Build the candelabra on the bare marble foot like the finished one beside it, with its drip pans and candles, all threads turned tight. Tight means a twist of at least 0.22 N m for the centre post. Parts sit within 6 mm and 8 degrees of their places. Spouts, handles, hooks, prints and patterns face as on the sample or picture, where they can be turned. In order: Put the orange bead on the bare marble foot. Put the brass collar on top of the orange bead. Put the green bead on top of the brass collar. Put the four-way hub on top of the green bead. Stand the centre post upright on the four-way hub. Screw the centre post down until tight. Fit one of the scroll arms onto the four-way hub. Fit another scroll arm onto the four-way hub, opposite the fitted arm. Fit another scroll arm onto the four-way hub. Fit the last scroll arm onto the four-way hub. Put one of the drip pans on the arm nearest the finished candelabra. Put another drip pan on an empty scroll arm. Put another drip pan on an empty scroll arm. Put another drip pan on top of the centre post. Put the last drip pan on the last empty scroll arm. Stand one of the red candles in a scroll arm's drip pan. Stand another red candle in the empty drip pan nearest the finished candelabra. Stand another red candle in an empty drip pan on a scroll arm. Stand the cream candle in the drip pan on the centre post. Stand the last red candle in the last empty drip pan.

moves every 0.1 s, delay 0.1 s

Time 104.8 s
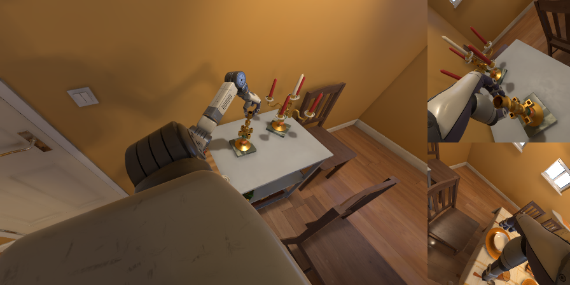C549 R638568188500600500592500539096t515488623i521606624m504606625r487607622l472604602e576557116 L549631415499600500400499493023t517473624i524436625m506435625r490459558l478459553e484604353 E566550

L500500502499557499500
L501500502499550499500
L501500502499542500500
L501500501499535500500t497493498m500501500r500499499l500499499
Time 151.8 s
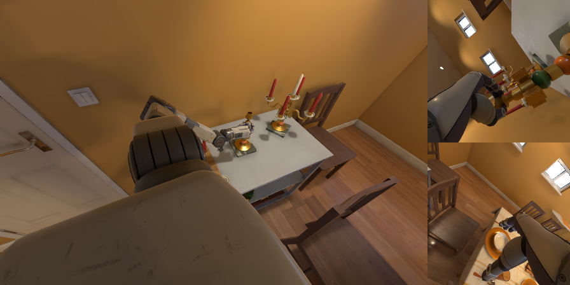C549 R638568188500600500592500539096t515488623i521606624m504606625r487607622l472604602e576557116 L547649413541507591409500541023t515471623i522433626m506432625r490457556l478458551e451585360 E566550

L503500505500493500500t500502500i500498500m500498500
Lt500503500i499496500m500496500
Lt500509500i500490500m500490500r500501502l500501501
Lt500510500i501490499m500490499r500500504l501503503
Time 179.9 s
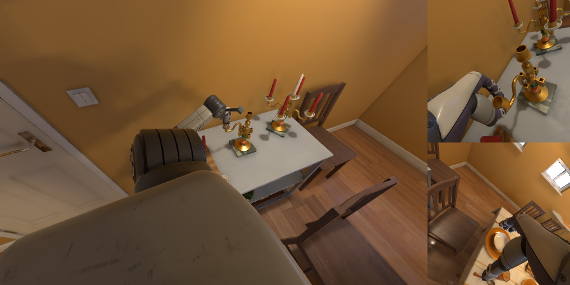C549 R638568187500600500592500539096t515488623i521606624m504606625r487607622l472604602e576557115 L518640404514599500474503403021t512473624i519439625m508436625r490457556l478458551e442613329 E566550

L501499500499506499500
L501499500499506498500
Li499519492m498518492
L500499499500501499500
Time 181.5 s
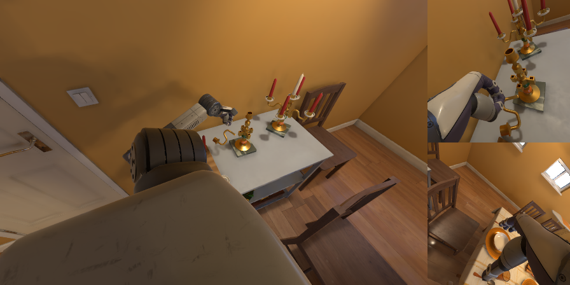C549 R638568188500600500592500539096t515488623i521606624m504606625r487607622l472604602e576557115 L519640404517599498451507413000t516454619i521446623m505451618r490457556l478458551e437609330 E566550

Lt499508506i503497503
Lt499505504i503500501m502496505r500502508
Lt500499502i501504501m501502502
Lt500496500i500505500m500504500
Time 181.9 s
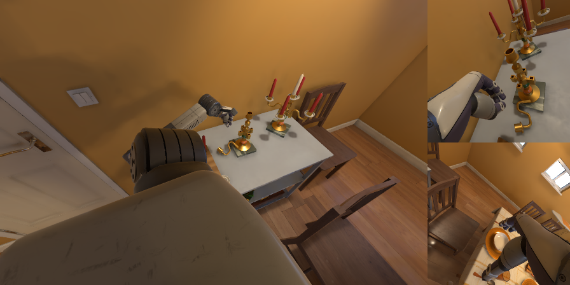C549 R638568187500600500592500539096t515488623i521606624m504606625r487607622l472604602e576557115 L519640404517599498452507413001t515460624i524445625m507445625r490460566l479461560e437609330 E566550

Lt501493498i499504499m499503499
Lt502478491i497511495m499511494r500500498l500500498
Lt504468483i496516492m498516491r500500497l501500497
Lt503477489i497511495m499511494r500500497
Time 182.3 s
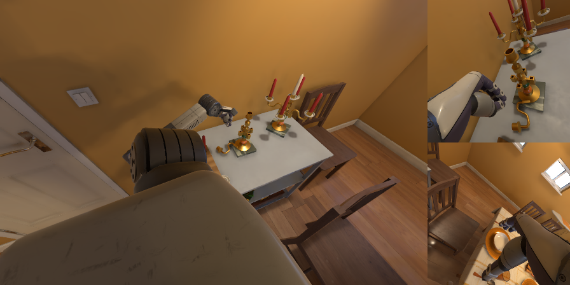C549 R638568187500600500592500539096t515488623i521606624m504606625r487607622l472604602e576557115 L519640404517599498452507413000t515455624i523449625m507449625r490460565l478461559e437609330 E566550

R496502509501498500500 Lt502487494i500507497m498506497r500500497l501499497
R490505521502496499500 Lt501496498i502502499m498501500r500500497
R490505520 Lt500500499i501501500m498499500r500500497l500500498
L500501500m500499500r500500497l500500498
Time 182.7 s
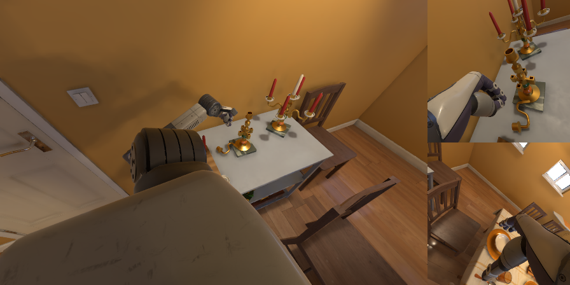C549 R636569192501600502591499542096t515488623i521606624m504606625r487607622l472604602e577558117 L519640404517599498452507413000t516455623i524448625m505449625r490460561l479460555e437609330 E566550

R499500502 Li500501500r500499498l500499498
Lr500498500l500499499
Lm500501500l500500501
L499506500501501502500t500499500i499500500m500500501
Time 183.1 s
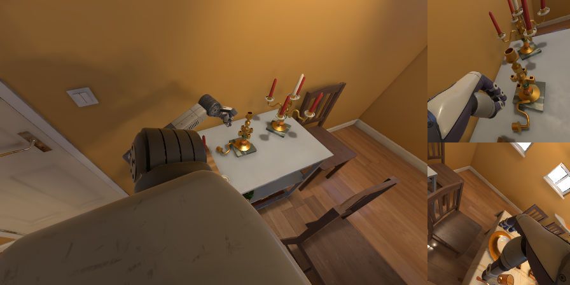C549 R635569194501600502590498543096t515488623i521606624m504606625r487607622l472604602e577559117 L519640404517599498452507413000t516456623i524448626m506448625r490459559l478459553e437609330 E566550

L496521502504505506500t500509501i500492500m500491501r500500502l500500502
L493536503507508510500t500521502i501483501m500485501l500500502
L491546503508510513500t500525501i500481501m500481500r500500502
L490549502509511514500i499483500m500482500r500500502l500500502
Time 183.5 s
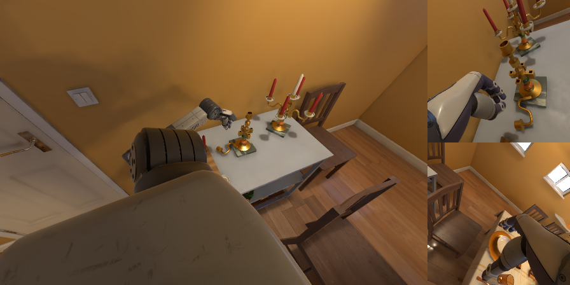C549 R635569194501600502590498543096t515488623i521606624m504606625r487607622l472604602e577559117 L517649404508600504445507417018t515470625i525436626m506438626r490458561l478460556e437609329 E566550

L490550502510511515500i499491499m501489500
L489552502510512515500m501495500r500500502l500500502
L490551503510511515500r500500502
L490548503509511514500
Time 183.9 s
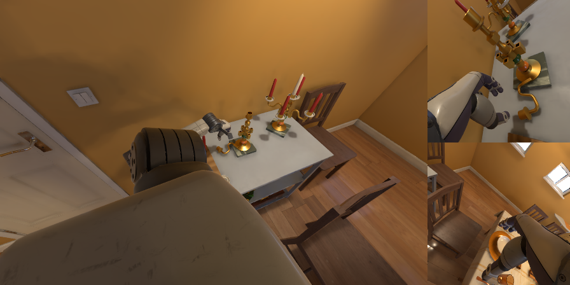C549 R635569194501600502590498543096t515488623i521606624m504606625r487607622l472604602e577559117 L512669406489598516431504427044t515483624i524424626m507424626r490458564l478460558e438611329 E566550

L491544502508510512500r500501501l501501501
L493534501506508509500r500501501
L497519500504504505500
L499506500r500501501
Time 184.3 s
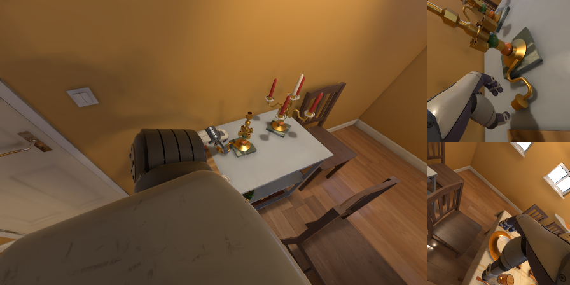C549 R635569194501600502590498543096t515488623i521606624m504606625r487607622l472604602e577559117 L509685407477593528423500437044t515483624i524424626m507424626r490459565l479461559e442614327 E566550

hold
L500499500500500500500
hold
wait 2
L500499501
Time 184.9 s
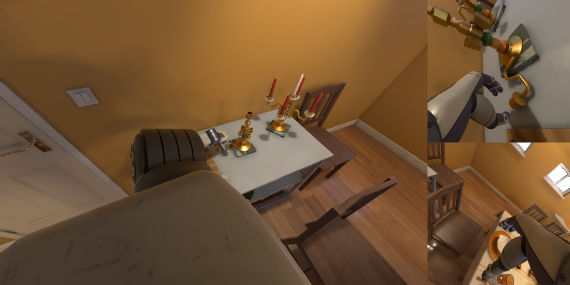C549 R635569194501600502590498543096t515488623i521606624m504606625r487607622l472604602e577559117 L509685407477593529422500437044t515483624i524424626m507424626r490460566l479461559e442614327 E566550

hold
hold
hold
L500510500
L500520499499500500500
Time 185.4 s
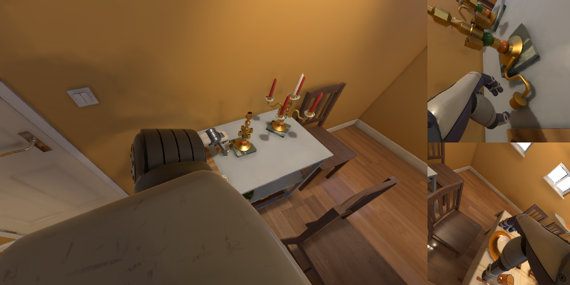C549 R635569194501600502590498543096t515488623i521606624m504606625r487607622l472604602e577559117 L509686408477593529422500437044t515483624i524424626m507424626r490460566l479461559e442614328 E566550

L500526498
L501523499
L501519500
L500515500
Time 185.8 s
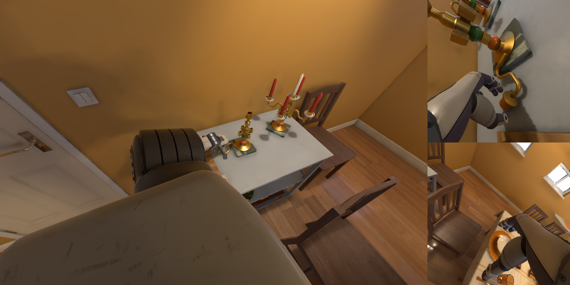C549 R635569194501600502590498543096t515488623i521606624m504606625r487607622l472604602e577559117 L509695407477593528422499437044t515483624i524424626m507424626r490460566l479461559e446617327 E566550

L500509500
hold
hold
hold
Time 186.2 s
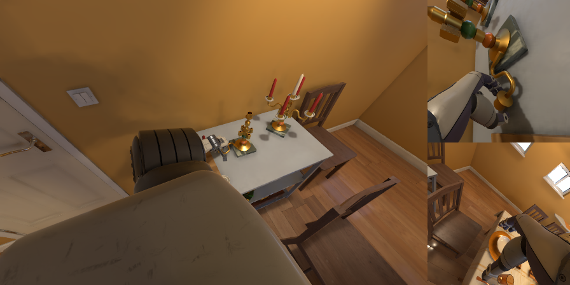C549 R635569194501600502590498543096t515488623i521606624m504606625r487607622l472604602e577559117 L509697407477593528422500437044t515483624i524424626m507424626r490460566l479461559e448618326 E566550

Lt500495500i500506500m500506500
hold
Lt500495500i500506500m500506500
Lt500496500i500506500m500506500
Lt500496500i500506500m500506500
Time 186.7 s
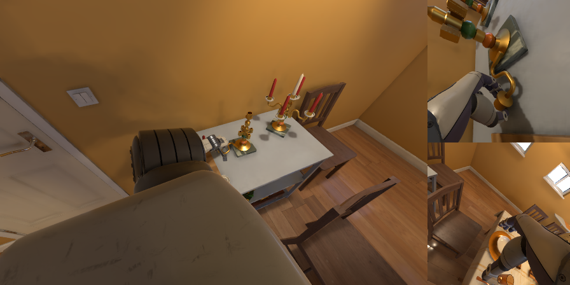C549 R635569194501600502590498543096t515488623i521606624m504606625r487607622l472604602e577559117 L509697407477593528422500437031t516478624i524431626m507431626r490460566l479461559e448618326 E566550

Lt499496500i500506500m500506500
Lt499496500i500506500m500506500
Lt501488497i499506498m499506497r500500499l500500499
Lt503474492i498511496m499511494r500500497l500500497
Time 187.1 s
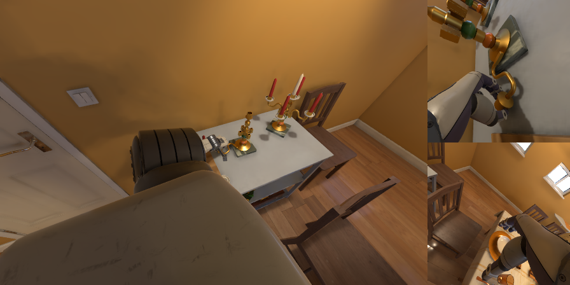C549 R635569194501600502590498543096t515488623i521606624m504606625r487607622l472604602e577559117 L509697407477593528422500437025t515476625i524436626m507436626r490460566l479461559e448618326 E566550

Lt504463485i497516493m499516491
L499498499r500500497
L498488496t503471490i498514496m499514495r500500497l501499498
L496476492t503472490r500500497l501499498
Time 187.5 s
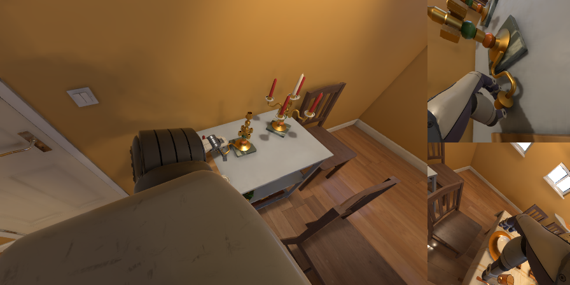C549 R635569194501600502590498543096t515488623i521606624m504606625r487607622l472604602e577559117 L508696406476593528422499437022t515474624i523436625m506436625r490460562l479460556e446617326 E566550

L494466486i499515495r500500497l501499498
L492463480r500500497l500500498
L492465479t503468488i498517494m499517493l500500498
L493470482t504465485i497519492m499519491r500499498l500500498
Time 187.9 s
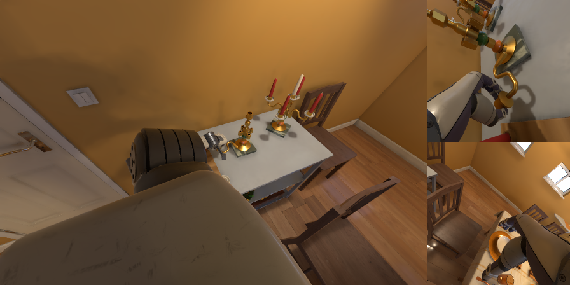C549 R635569194501600502590498543096t515488623i521606624m504606625r487607622l472604602e577559117 L506683400477593528422500437022t515474624i524436626m506436626r491460559l479460553e436613322 E566550

L496483490t505461483i496520492m499520490l500499498
Lr499499499
L500500500i497520492r499499499
Lm501519492l500499499
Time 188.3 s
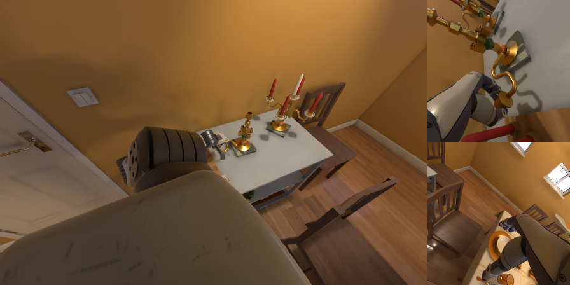C549 R635569194501600502590498543096t515488623i521606624m504606625r487607622l472604602e577559117 L505678397476593528422499437022t515474624i522436626m504437625r490459557l479459551e433612321 E566550

hold
L501491500503501501500r500498499
L504476499508502504500
L506463499512502508500
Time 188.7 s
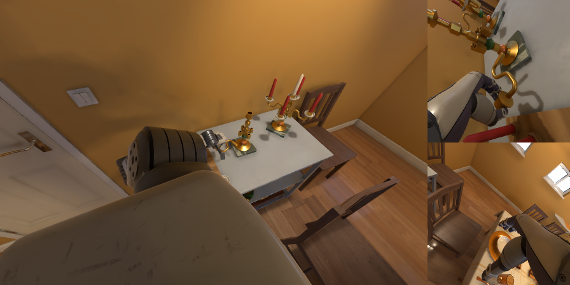C549 R635569194501600502590498543096t515488623i521606624m504606625r487607622l472604602e577559117 L505675397475591532422500438022t515474624i523436626m505437625r490457556l478458551e433612320 E566550

L508457499515502510500
L508459500516503511500
L508464500517503511500t503461482
L507471501517503511500e505503501
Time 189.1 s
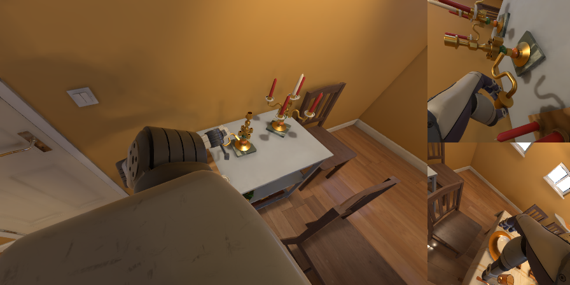C549 R635569194501600502590498543096t515488623i521606624m504606625r487607622l472604602e577559117 L507659398464578551419502441022t515474624i523436626m505437625r490457556l478458551e433613319 E566550

L507477501517503511500
L507479501517503511500
L507482500516503511500
L508484500516503511500
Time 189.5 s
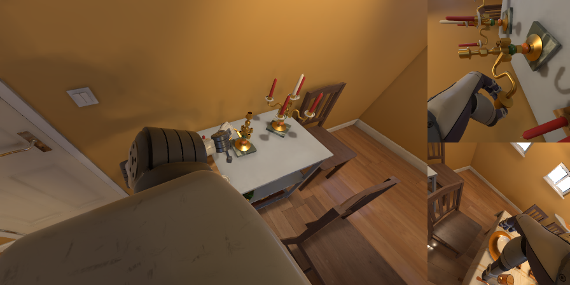C549 R635569194501600502590498543096t515488623i521606624m504606625r487607622l472604602e577559117 L510649399455555570416502445022t514473624i523436626m505436626r490457556l478458551e436615319 E566550

L507486500517502511500
L507488501517502511500
L506489501517503511500
L506490502516503511500e504501504
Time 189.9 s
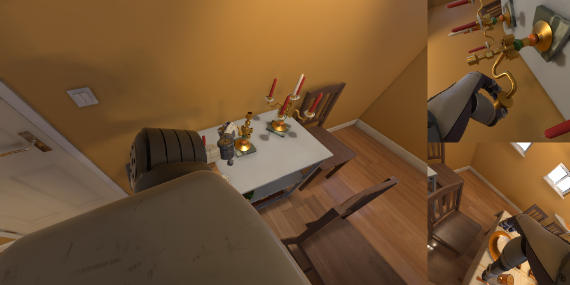C549 R635569194501600502590498543096t515488623i521606624m504606625r487607622l472604602e577559117 L513643400452531582414502449022t514473624i523436626m505436626r490457556l478458551e439617318 E566550

L506490501516503511500
L506490502517503511500
L506491502517503511500
L506491502517503511500
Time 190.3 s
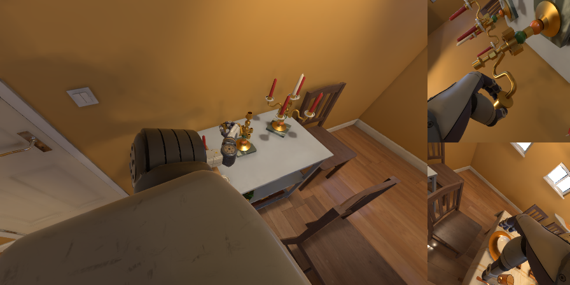C549 R635569194501600502590498543096t515488623i521606624m504606625r487607622l472604602e577559117 L515639401452507587412500452022t514473624i523436626m505436626r490457556l478458551e441618320 E566550

L506491502516503511500
L506491502516503511500
L506492503517503511500
L505498503516503510500
